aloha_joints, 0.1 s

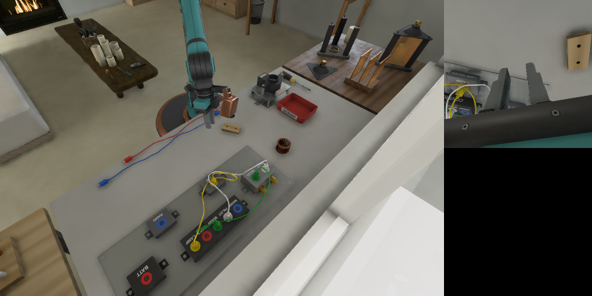R joints 38 -9 114 4 62 -59, 496 -325 917, 21 -9 -97, -31 94 -15, 24. Camera 952 -745 1533, -43 45 -78, 74 67 -1
[0.667, -0.158, 1.989, 0.069, 1.089, -1.029, 0.22]

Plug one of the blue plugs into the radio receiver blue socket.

[0.713, -0.185, 2.025, 0.194, 1.261, -1.513, 0.22]
